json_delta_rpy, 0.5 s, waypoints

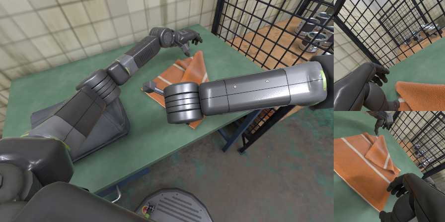R 401 54 886, 4 -1 -100, 97 -24 4, 48, tips 15 15 124, 21 79 125, 4 79 125, -12 78 122, -27 81 109. L 780 148 882, 41 -22 -89, -78 41 -47, 62, tips 15 -15 124, 21 -102 125, 5 -82 126, -13 -79 122, -27 -81 109. Base. Head 20 49. Camera 122 28 1296, 53 23 -82, 34 -94 -4

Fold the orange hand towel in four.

{"right": {"position": {"x": 0.0, "y": 0.0, "z": 0.1}, "thumb": {"thumb_x": 0.1, "thumb_y": 0.0, "thumb_z": 0.0}, "index": {"index_x": 0.0, "index_y": 0.1, "index_z": 0.0}, "middle": {"middle_x": 0.0, "middle_y": 0.1, "middle_z": 0.0}, "ring": {"ring_x": 0.0, "ring_y": -0.3, "ring_z": 0.0}, "little": {"little_x": 0.0, "little_y": -0.2, "little_z": -0.1}}, "left": {"position": {"x": -39.6, "y": 26.7, "z": 36.1}, "rotation": {"roll": 2.3, "pitch": 4.7, "yaw": 0.4}, "grip": 0.51, "thumb": {"thumb_x": 0.0, "thumb_y": 0.8, "thumb_z": 0.3}, "index": {"index_x": -0.1, "index_y": 24.2, "index_z": 0.1}, "middle": {"middle_x": -0.8, "middle_y": 3.3, "middle_z": -0.8}, "ring": {"ring_x": -0.4, "ring_y": 0.5, "ring_z": 0.3}, "little": {"little_x": 0.1, "little_y": -0.2, "little_z": 0.0}}, "base": {"forward": 0.0, "left": 0.1, "turn_left": 0.0}, "head": {"pan": -0.2, "tilt": -0.1}}
